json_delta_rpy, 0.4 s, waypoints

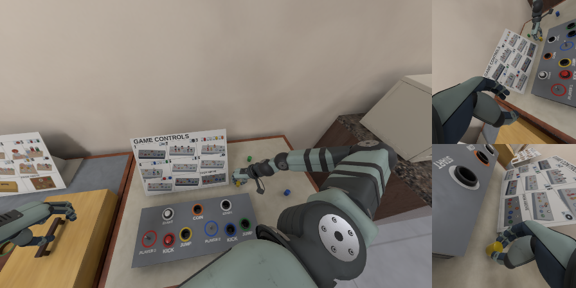R 352 -300 835, 0 0 -100, 76 65 0, 16, tips 12 23 104, 20 52 105, 5 51 105, -8 34 50. L 366 246 1132, 0 0 -100, -65 76 0, 34, tips 13 -16 104, 20 -63 106, 6 -63 105, -8 -34 56. Base. Head -30 49. Camera 120 -39 1518, 57 -32 -76, -49 -87 0

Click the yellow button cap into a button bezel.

{"right": {"position": {"x": -0.3, "y": 1.9, "z": 5.3}, "rotation": {"roll": 0.4, "pitch": -0.2, "yaw": 0.5}, "grip": 0.02, "thumb": {"thumb_x": 1.6, "thumb_y": 15.2, "thumb_z": -4.1}, "index": {"index_x": -1.8, "index_y": -9.1, "index_z": -2.8}, "middle": {"middle_x": 0.0, "middle_y": -6.9, "middle_z": -3.0}, "ring": {"ring_x": 0.0, "ring_y": 1.0, "ring_z": -2.7}}, "left": {"position": {"x": 0.1, "y": 0.0, "z": -0.1}, "rotation": {"roll": -0.1, "pitch": 0.0, "yaw": 0.0}, "thumb": {"thumb_x": 0.2, "thumb_y": 0.6, "thumb_z": -0.2}, "index": {"index_x": -0.1, "index_y": -0.2, "index_z": 0.0}, "middle": {"middle_x": -0.4, "middle_y": -0.2, "middle_z": -0.1}, "ring": {"ring_x": 0.0, "ring_y": 0.0, "ring_z": -0.7}}}
